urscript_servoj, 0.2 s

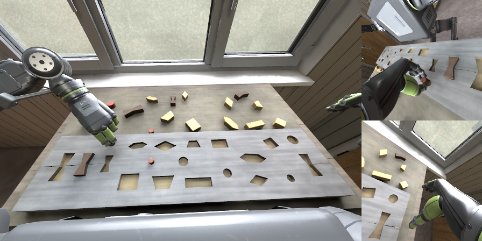R joints 115 113 -75 126 -90 91 -159, 279 -470 161, 1 0 -100, 99 -16 1, 96, tips 15 -12 123, 21 106 124, 4 106 125, -13 107 122, -28 104 102. L joints 94 66 -82 116 133 -93 -77, 302 223 90, 1 0 -100, 67 74 1, 11, tips 15 -35 124, 24 -62 126, 6 -58 125, -10 -43 56, -22 -41 51. Torso joints 242. Base. Head -2 51. Camera 95 -4 425, 63 -2 -78, -4 -100 0
servoj([2.0034, 1.9712, -1.3151, 2.2033, -1.5633, 1.5896, -2.7674]) # right
rq_move(0) # right
set_thumb([0.015, -0.012, 0.123]) # right
set_index([0.021, 0.106, 0.124]) # right
set_middle([0.004, 0.106, 0.125]) # right
set_ring([-0.013, 0.107, 0.122]) # right
set_little([-0.028, 0.104, 0.102]) # right
servoj([1.6413, 1.1541, -1.4268, 2.0305, 2.3223, -1.6170, -1.3494]) # left
rq_move(227) # left
set_thumb([0.015, -0.035, 0.124]) # left
set_index([0.024, -0.062, 0.126]) # left
set_middle([0.006, -0.058, 0.125]) # left
set_ring([-0.010, -0.043, 0.056]) # left
set_little([-0.022, -0.041, 0.051]) # left
set_torso([0.242])
set_base([0.000, 0.000, 0.0000])
set_head([-0.0406, 0.8931])

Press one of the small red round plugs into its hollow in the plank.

servoj([1.6376, 1.1562, -1.4269, 2.0298, 2.3227, -1.6133, -1.3529]) # left
rq_move(255) # left
set_thumb([0.017, -0.045, 0.121]) # left
set_index([0.022, -0.051, 0.122]) # left
set_middle([0.006, -0.056, 0.124]) # left
set_little([-0.021, -0.041, 0.051]) # left
set_base([0.000, 0.000, -0.0001])
